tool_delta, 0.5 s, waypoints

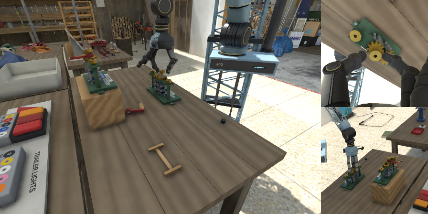R 5 272 828, 0 100 0, -90 0 44, 37, tips 0 -31 176, 30 125 157, 0 29 178, -30 125 157. Base. Camera 436, -1 52 85, 100 2 0

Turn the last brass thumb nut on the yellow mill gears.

R501500501499500604499t500499500i500499500m500500500r500500500 B500500501
